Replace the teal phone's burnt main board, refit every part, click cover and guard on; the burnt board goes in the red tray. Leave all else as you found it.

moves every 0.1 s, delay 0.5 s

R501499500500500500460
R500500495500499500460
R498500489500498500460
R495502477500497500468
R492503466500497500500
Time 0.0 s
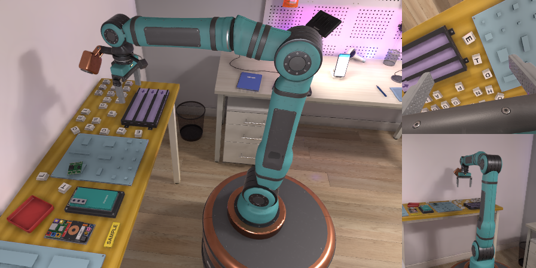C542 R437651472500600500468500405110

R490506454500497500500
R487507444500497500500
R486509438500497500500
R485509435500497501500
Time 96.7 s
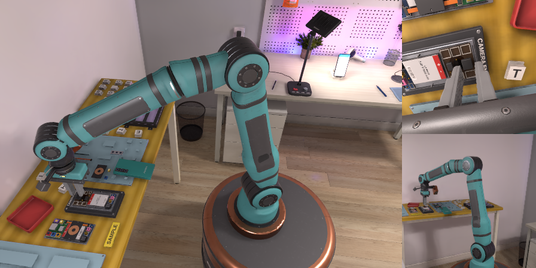C542 R401693390500600500401500511019

R501503500
R501505500
R501506501
R501505501
R501504501
hold
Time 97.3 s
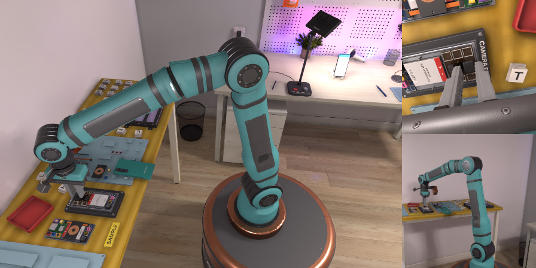C542 R402694390500600500401500511019

hold
hold
hold
R501499500500499500493
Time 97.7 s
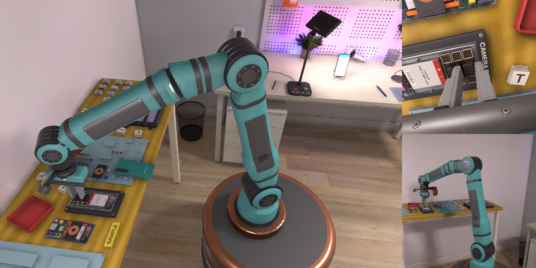C542 R402696390500600500401500511019

hold
hold
R501499500500500500500
R501498501500500500496
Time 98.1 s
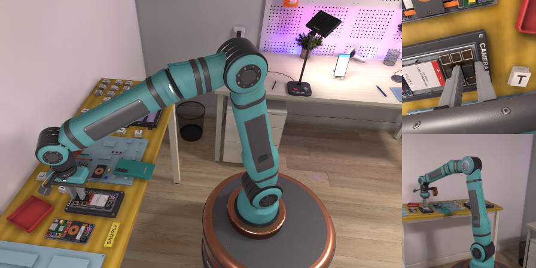C542 R401697390500600500401500511019

R501496501
R501493501
R501488500
R497486499500502500500
R490484496500505500500
R478486491500509500500
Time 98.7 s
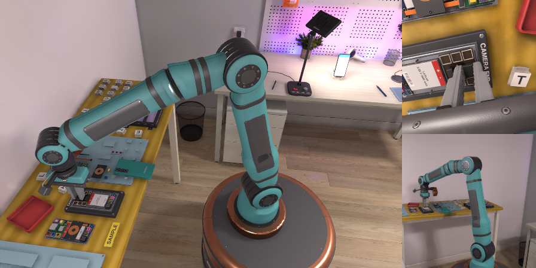C542 R402697390500600500401500510015

R464489486500511500500
R452493482500511500500
R445496479500511500500
R445499479500511500500
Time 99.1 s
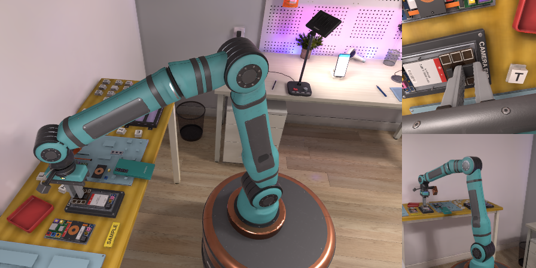C542 R401694390500600500401500511015

R450502480500511501500
R460505485500511501500
R472508489499511501500
R484508494499510501500
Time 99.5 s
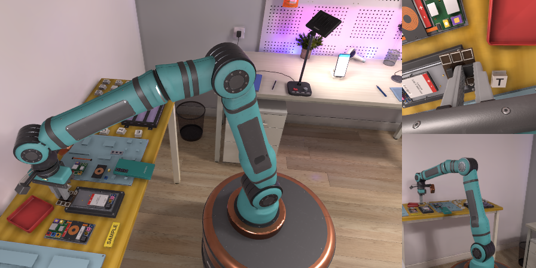C542 R390691385500600500403500522015

hold
hold
R500499500500501500500
hold
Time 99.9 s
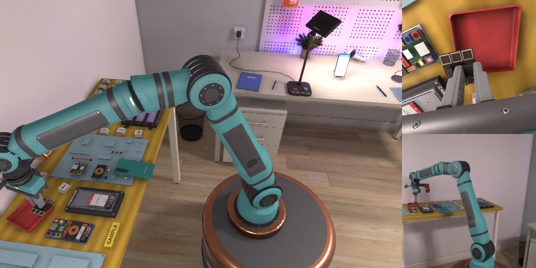C542 R374692379500600501406500534015

hold
R497499501500501500500
R494500502
R491501502500502500500
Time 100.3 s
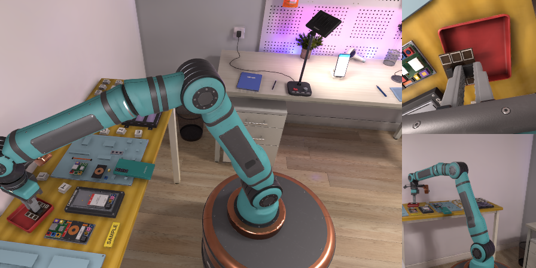C542 R371694377500600500409500541015

R490502502500502500500
R493504502500502500500
R496506501
R500509501
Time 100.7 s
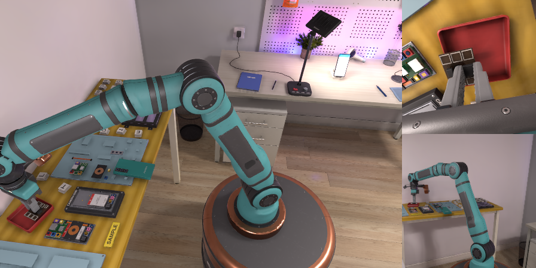C542 R371694377500600500409500541015

R501511500
R501511501
R501509501
R501506501
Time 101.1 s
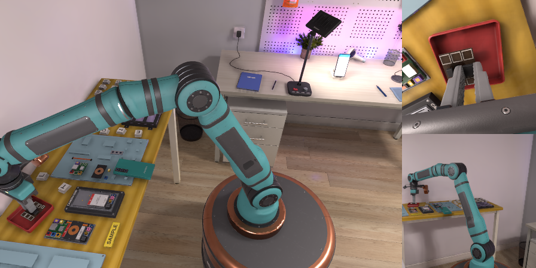C542 R367695378500600500410500543015

R502503500
R501501500
hold
hold
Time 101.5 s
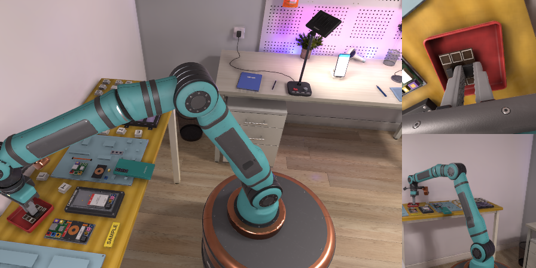C542 R367699378500600500410500543015

hold
R501498501500500500510
R501498500500500500505
hold
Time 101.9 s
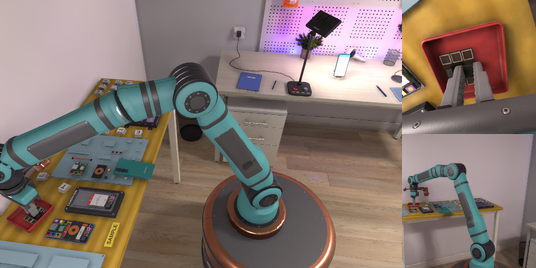C542 R367701378500600500410500543015

hold
hold
R501497501
R501494501
R501490501
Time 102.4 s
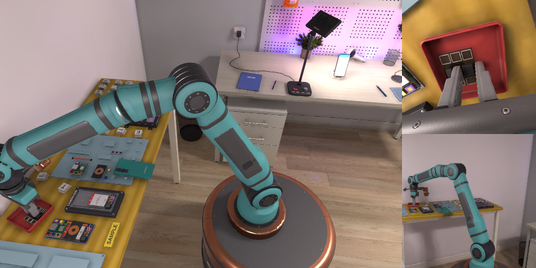C542 R367701378500600500410500543020

R502487501
R504482504500498500500
R507477510500495500500
R513475522500493501500
R519477535500492501526
R526485546500492500500
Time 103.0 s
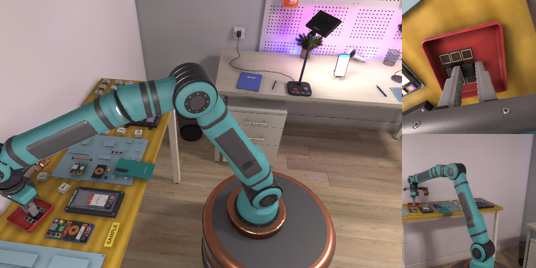C542 R367700378500600500410500543020

R529491553500492500500
R531496556500492500500
R532498557500492500500
R532499557500492500500
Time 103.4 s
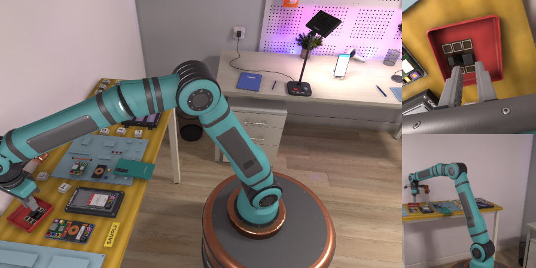C542 R369694380500600500408500540020

R532500557500492500500
R529502552501492500500
R525505544501492500500
R518509532501492500500
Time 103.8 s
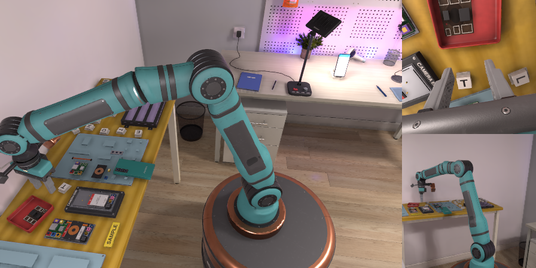C542 R376691396500600500405500531046

R512510521500492500500
R507508511500494500500
hold
R502501502
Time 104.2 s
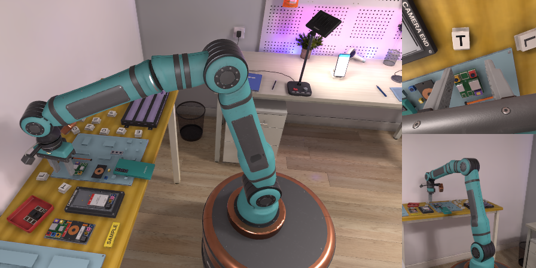C542 R386691414500600499403500523046

hold
hold
R501501500
R501503500
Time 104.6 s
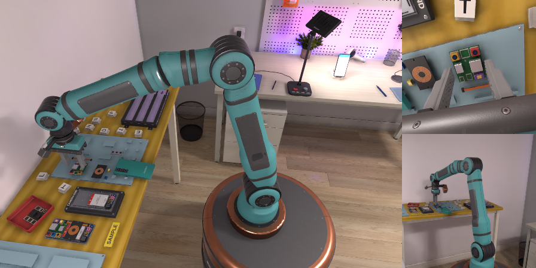C542 R390694422500600500401500514046

R501506500
R501506501
R501505501
R501503501
hold
